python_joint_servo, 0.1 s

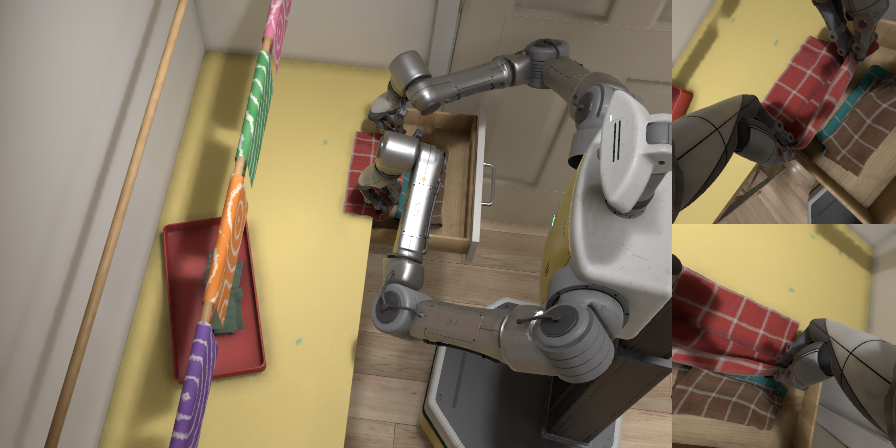R joints 15 53 -24 120 48 -94 48, 499 -364 794, -43 5 -90, 90 -9 -44, 0, tips 17 44 135, 25 58 137, 7 57 136, -11 51 131. L joints 51 -1 -64 92 36 -103 74, 472 -181 796, -43 9 -90, -88 19 44, 0, tips 17 -40 135, 29 -52 135, 5 -57 137, -12 -52 131. Torso joints 701. Base. Camera 348 768 2441, 12 -46 -88, -97 -26 0
right.servo_j([0.260, 0.928, -0.418, 2.090, 0.832, -1.644, 0.830])
right.gripper.move(0.000)
right.move_thumb(0.017, 0.044, 0.135)
right.move_index(0.025, 0.058, 0.137)
right.move_middle(0.007, 0.057, 0.136)
right.move_ring(-0.011, 0.051, 0.131)
left.servo_j([0.886, -0.025, -1.121, 1.609, 0.627, -1.792, 1.289])
left.gripper.move(0.000)
left.move_thumb(0.017, -0.040, 0.135)
left.move_index(0.029, -0.052, 0.135)
left.move_middle(0.005, -0.057, 0.137)
left.move_ring(-0.012, -0.052, 0.131)
torso.move(0.701)
base.move(0.000, 0.000, 0.000)

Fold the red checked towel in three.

right.servo_j([0.305, 0.913, -0.434, 2.042, 0.844, -1.654, 0.818])
right.move_thumb(0.021, 0.073, 0.121)
right.move_index(0.020, 0.037, 0.128)
right.move_middle(0.006, 0.047, 0.131)
right.move_ring(-0.011, 0.052, 0.131)
left.servo_j([0.924, -0.005, -1.124, 1.578, 0.677, -1.756, 1.283])
left.move_thumb(0.021, -0.073, 0.121)
left.move_index(0.021, -0.038, 0.129)
left.move_middle(0.005, -0.044, 0.130)
left.move_ring(-0.011, -0.051, 0.131)
torso.move(0.700)
